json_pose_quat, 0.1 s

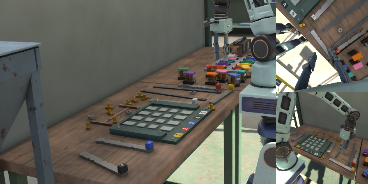R 335 -326 1096, 0 2 -100, 90 -44 -1, 45. Base. Camera -335 1634 1539, 49 -83 -28, -87 -49 -6
{"arm": {"position": [0.335, -0.326, 1.096], "rotation": [0.007, -0.849, -0.529, -0.004], "gripper": 0.045}, "base": [0.000, 0.000, 0.000]}

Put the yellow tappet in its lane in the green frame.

{"arm": {"position": [0.333, -0.338, 1.039], "rotation": [0.003, -0.798, -0.603, -0.003]}}
